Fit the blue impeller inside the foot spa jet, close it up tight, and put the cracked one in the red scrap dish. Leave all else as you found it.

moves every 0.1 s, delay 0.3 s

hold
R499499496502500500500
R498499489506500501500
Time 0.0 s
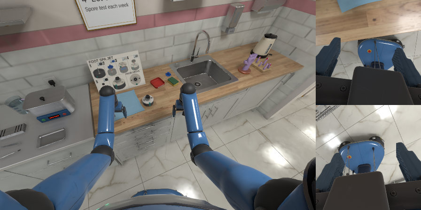C552 R541680366500600500600500503094e550645290 L436685367500600500600500503094e443644289

R497500485507500501500
R496500485505500501500
R497500489 L500499499
hold
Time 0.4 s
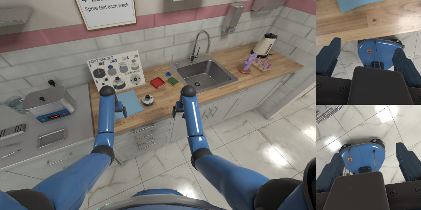C552 R541680363499600506600501503094e550647286 L436685367500600500600500503094e443644289

hold
hold
hold
hold
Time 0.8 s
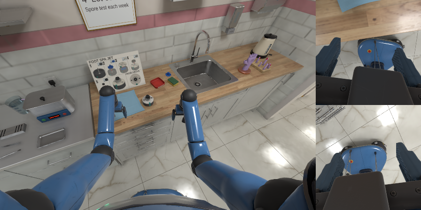C552 R540680360499600509600501503094e550650281 L436685367500600500600500503094e443644290

hold
hold
hold
B502498502
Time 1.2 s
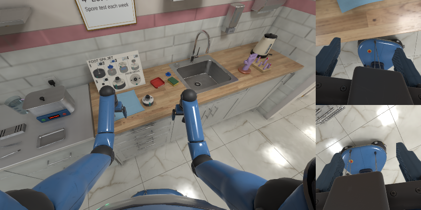C552 R540680360499600508600501503094e550650281 L436685367500600500600500503094e443644289

B505494506
B509490510
B512486513
B515483517
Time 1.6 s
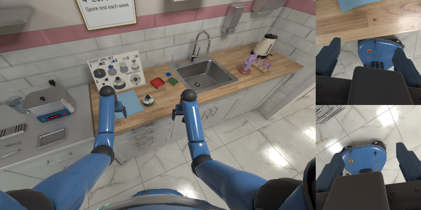C552 R540680360499600509600501503094e550650281 L436685367500600500600500503094e443644290

B518479521
B522476524
B525473527
B527471530
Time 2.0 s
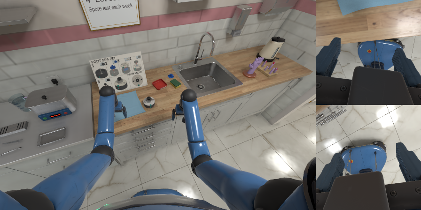C552 R540680360499600508600501503094e550650280 L436685367500600500600500503094e442644289

B528468532
B530466534
R501500500 B532465535
B534463537
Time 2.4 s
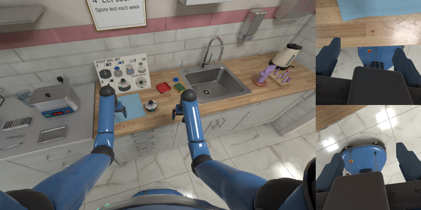C552 R540680360499600508600501503094e549650279 L436685367500600500600500503094e442644289

B535462539
B536462539
B536462539
B536461539
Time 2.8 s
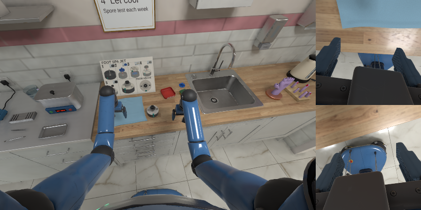C552 R540680360499600509600501503094e549650279 L436685367500600500600500503094e442644289

B535462539
B534463537
B532464536
B531466535
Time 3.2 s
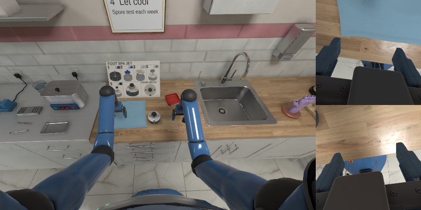C552 R540680360499600508600501503094e549650278 L436685367500600500600500503094e442644288

B529468533
B527470530
B525472528
B522475525
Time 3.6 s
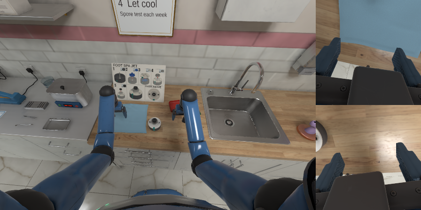C552 R540680360499600508600501503094e549650279 L436685367500600500600500503094e442644289

B519479521
B516482518
B513485515
B510489511
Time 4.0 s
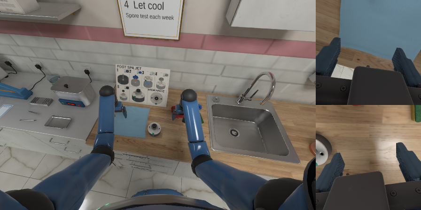C552 R540680360499600508600501503094e549650279 L436685367500600500600500503094e442644288

B506493507
hold
hold
hold
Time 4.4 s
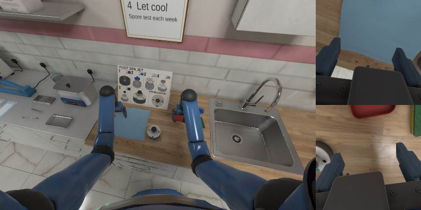C552 R540680360499600508600501503094e550650280 L436685367500600500600500503094e442644289

hold
hold
hold
R511502498 L511500498500512500460
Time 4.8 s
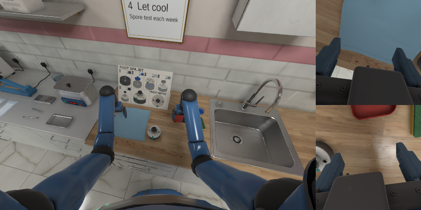C552 R540680360499600508600501503094e550650281 L436685367500600500600500503094e443644290

R523504494 L521500495500525500460
R535506490 L529500492500536500460
R543508487 L533500491500544500500
R547509487 L534501491500547500500
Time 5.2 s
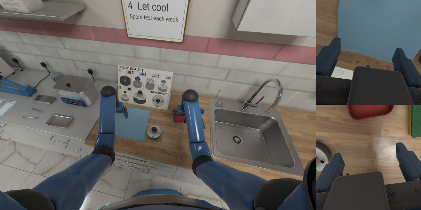C552 R543681359499600508600501503094e551650280 L439685366500600500600500490094e444644288

R548509488 L533501492500547500461
R547509489 L533501493500547500500
R543508489 L533501493500547500500
R534506491 L533501492500547500500
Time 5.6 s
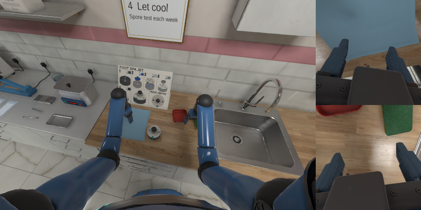C552 R562684354498600508600502503094e556653275 L453686363500600500572500431061e449646286

R523504493 L532501491500547500500
R512502496 L532501491500547500500
L533500492499547500500
L533500493499547500500
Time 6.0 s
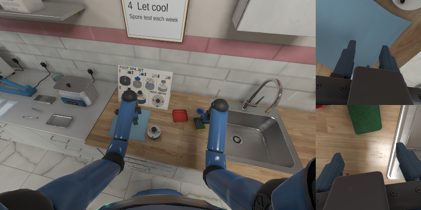C552 R579687349498600508600502503094e561654271 L468686359499600500509500400044e454647283

L533501493500547499500
L533502492500547499500
R500500500 L531503492500546500500
L522507494500540500500
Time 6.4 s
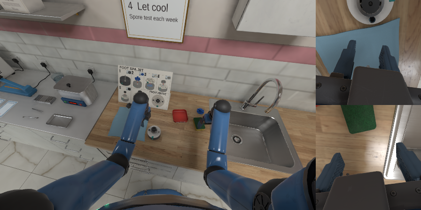C552 R581688349499600508600501503094e562654271 L482686356499600500440499420044e459647282

L513511496500530499500
L505508499500516499500
L501503500500505500500
hold
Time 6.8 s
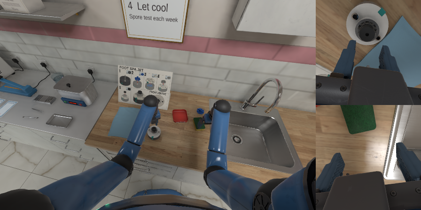C552 R581688349499600508600501503094e562654271 L494689353499600500404499471044e464647281

hold
L502503494500501500500
L504507489500503499500
L504511491500503499500
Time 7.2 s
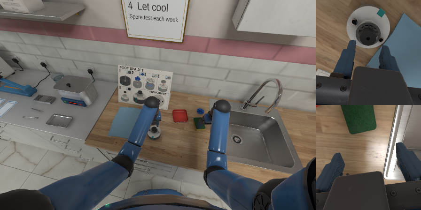C552 R581688349499600508600501503094e562654270 L495691352500600500402500480044e464647280

L502512495500502500500
L500508498
hold
hold
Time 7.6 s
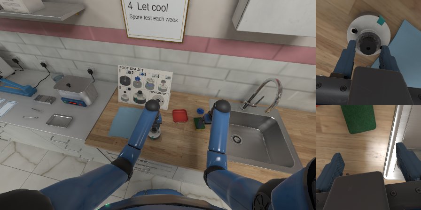C552 R581688349499600508600501503094e562654271 L496694349500600500401500484044e464649278

L500499500500500500460
L500499499500500500460
L500499500500500500460
L500500500
hold
L500500500500500500470
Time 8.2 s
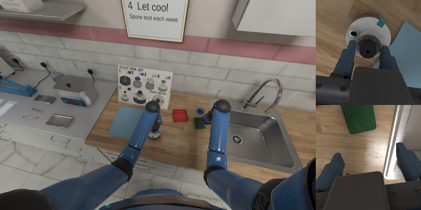C552 R581688349499600508600501503094e562654270 L496695349500600500401500484044e464649277

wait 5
L500504500
L500507500500496500500
L500508500500477500500
L500508500500457500500
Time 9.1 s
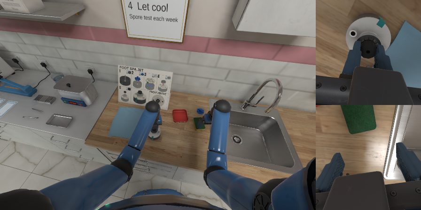C552 R581688349499600508600501503094e562654271 L496695349500600500401500484027e464649277

L500507500500447500500
L500506500500445499500
L500506500500445499500
L500505500500446499500
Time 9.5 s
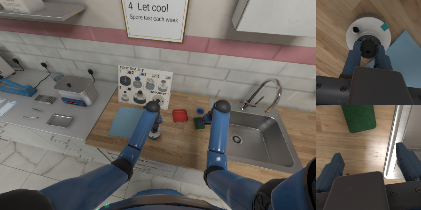C552 R581688349499600509600501503094e562654271 L496696350500600500412500453027e464649278

L500505500500445499500
L500505500500445499500
L500505500500445499500
L500505500499445499500
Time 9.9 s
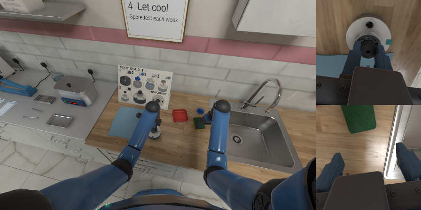C552 R581688349499600508600501503094e562654271 L496695350500600500475500403027e464649278

L500505500499445499500
L500505500499445499500
L500505500499446499500
L500505500500446499500
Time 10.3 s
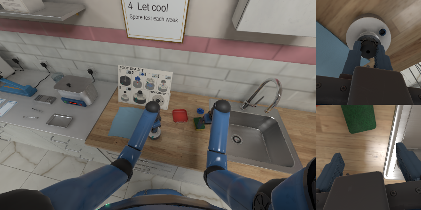C552 R581688349499600509600501503094e562654271 L496695350500600500554500416027e464649278

L500505500500445499500
L500505500499445499500
L500505500499445499500
L500505500500445499500
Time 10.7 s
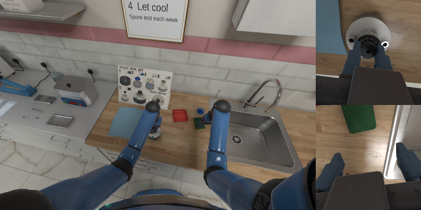C552 R581688349499600509600501503094e562654271 L496695349500600501598500482027e464649277

L500505500500445499500
L500505500500445499500
L499505500500445499500
L499505500500446499500
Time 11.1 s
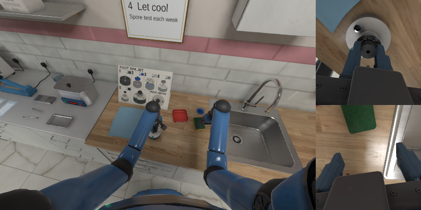C552 R581688349499600509600501503094e562654271 L496695349500600500580500561027e464649278

L499505500500445499500
L499504500500445499500
L499503500500445499500
L500502500500449500510
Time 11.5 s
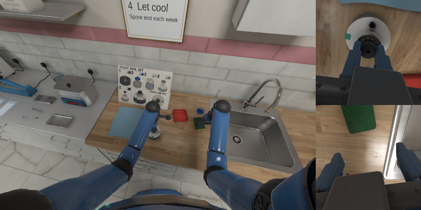C552 R581688349499600508600501503094e562654271 L496695349500600500510500600027e464649278

L500502500500468500509
hold
L499502500500498500500
hold
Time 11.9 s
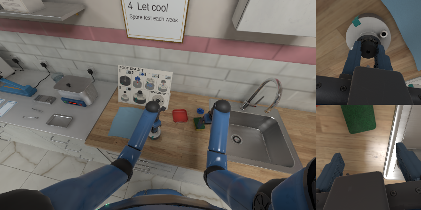C552 R581688349499600508600501503094e562654271 L496695349500600500435500576027e464649277

hold
L500499499500504500500
L500498499500523500500
L500498500500544500500
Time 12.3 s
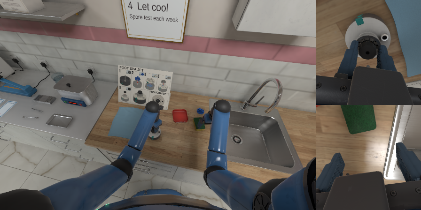C552 R581688349499600508600501503094e562654270 L496696349500600500428500569036e464649277

L500499500500554500500
L500500500500555500500
L500500500500555500500
L500500500500555500500
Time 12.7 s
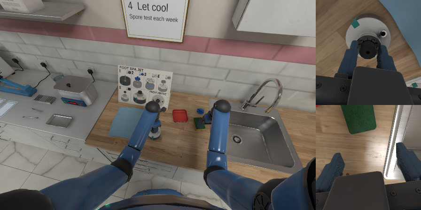C552 R581688349499600508600501503094e562654271 L496695349500600500456500590036e464649277

L500499500500556500500
L500499499500556500500
L500500499500555500500
L500500500500555500500
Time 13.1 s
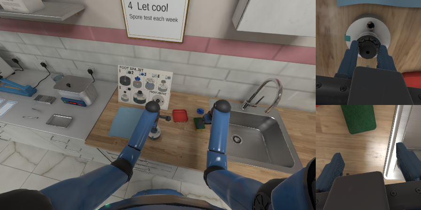C552 R581688349499600508600501503094e562654271 L496695349500600500537500593036e464649277

L500500500500555500500
L500500500500555500500
L500500500501555500500
L500499500501556500500
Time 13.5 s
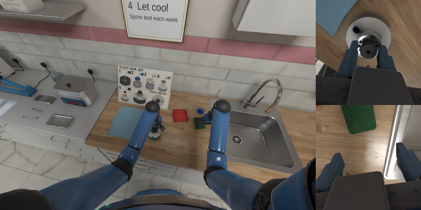C552 R581688349499600508600501503094e562654271 L496695349500600500594500533036e464649277

L500500499500556500500
L500500500500555501500
L500500500500555501500
L500499500500555500500
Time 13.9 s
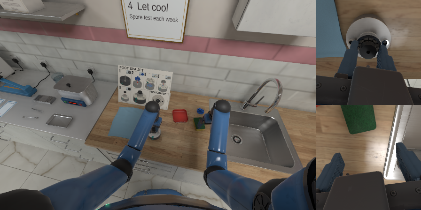C552 R581688349499600508600501503094e562654271 L496695349501600500587500451036e464649277

L500499500500556500500
L500500500501556500500
L500500500501555500500
L500500499500555500500
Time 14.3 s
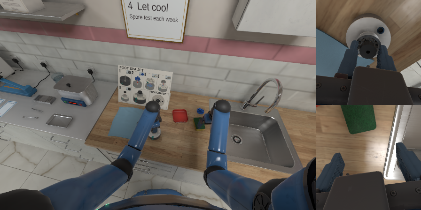C552 R581688349499600508600501503094e562654271 L496695349500600500522500402036e464649277

L500500499500555500500
L500500500500555500500
L500500500500556500500
L500499500500552500464
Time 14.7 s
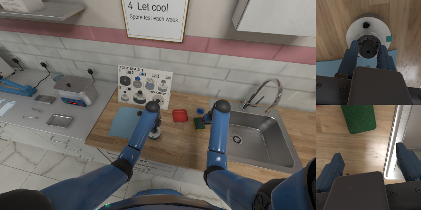C552 R581688349499600508600501503094e562654271 L496695349500600500441500419036e464649277

L500499500501532500500
hold
L500500499500501500500
hold
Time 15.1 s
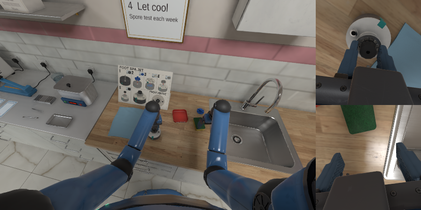C552 R581688349499600508600501503094e562654270 L496695349500600500401500488036e464649277

hold
hold
hold
L499500499
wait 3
L500503499500477500500
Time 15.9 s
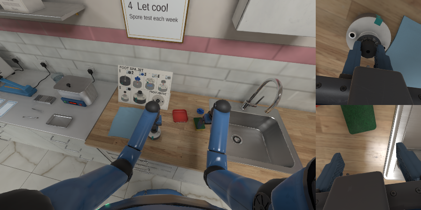C552 R581688349499600508600501503094e562654271 L496695349500600500400500498027e464649277

L499505499500453500500
L499505499499445500500
L499505499499444500500
L499505498499444500500
L499505498499444499500
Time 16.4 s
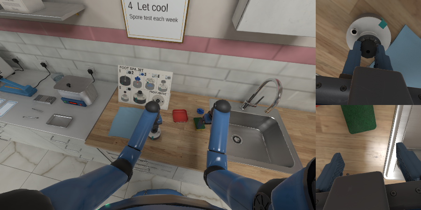C552 R581688349499600508600501503094e562654271 L496695349500600501407501464027e464649277

L499505498499444499500
L499505498499444500500
L499505498499444500500
L499505498499444500500
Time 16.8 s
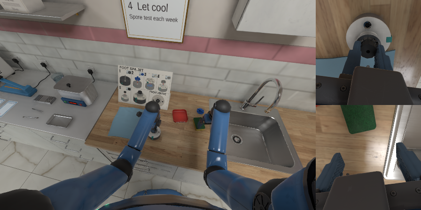C552 R581688349499600508600501503094e562654271 L496695349500600500465501406027e463649277

L500505498499444500500
L500505498499444499500
L500505498499444499500
L500505498499444499500
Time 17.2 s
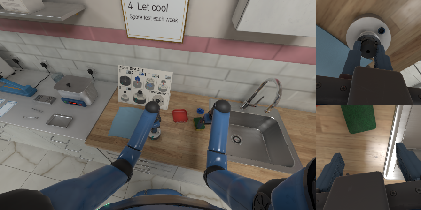C552 R581688349499600508600501503094e562654271 L496695349500600501547501411027e463649277

L500505498499444499500
L500505498499444499500
L500505498499444499500
L500505498499444499500
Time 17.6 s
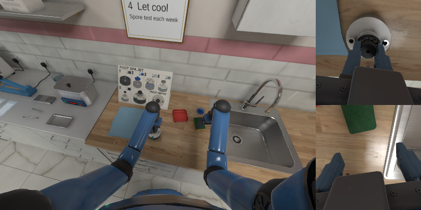C552 R581688349499600508600501503094e562654271 L496695349500600501597500476027e464649277

L501505498499444499500
L501505498499444499500
L500505498500444499500
L500505499500444499500
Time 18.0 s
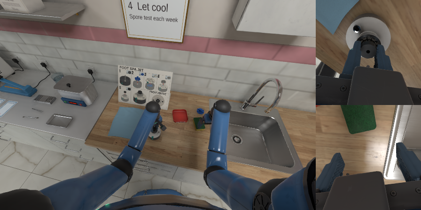C552 R581688349499600508600501503094e562654271 L496695349500600501582500557027e464649277

L500505499500443499500
L500505499500444499500
L500503499499444499500
L500502499499447499510
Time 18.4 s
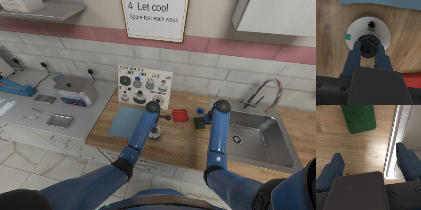C552 R581688349499600508600501503094e562654271 L496695349500600500512500599027e464649277

L500502499500467499509
hold
L500502499499498500500
hold
